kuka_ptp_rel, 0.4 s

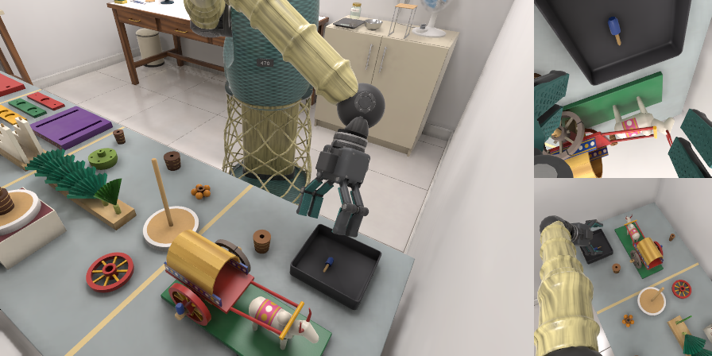R joints 121 -8 46 77 92 60 -34, 900 178 129, 59 -23 -77, 75 51 42, 104. Torso joints 549. Camera 1322 95 581, -77 -6 -64, -8 100 2

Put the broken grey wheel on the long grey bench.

PTP_REL {A1 4.24, A2 3.88, A3 -2.92, A4 9.29, A5 -9.69, A6 -4.46, A7 43.42}
